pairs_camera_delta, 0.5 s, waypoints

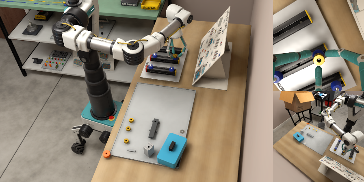R 228 -213 1973, 9 69 72, 27 68 -68, 35, tips 0 -24 200, 20 11 200, -21 12 199. Base. Camera 1375, -9 -68 -72

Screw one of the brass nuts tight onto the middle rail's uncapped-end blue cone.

position x=+0 y=+1 z=+2 rotation rx=+0.3 ry=+1.3 rz=+1.4 grip=-17 thumb thumb_x=+0 thumb_y=+8 thumb_z=+0 index index_x=-6 index_y=-4 index_z=+0 middle middle_x=+6 middle_y=-4 middle_z=+0 | base forward=+0 left=+0 turn_left=+0.0
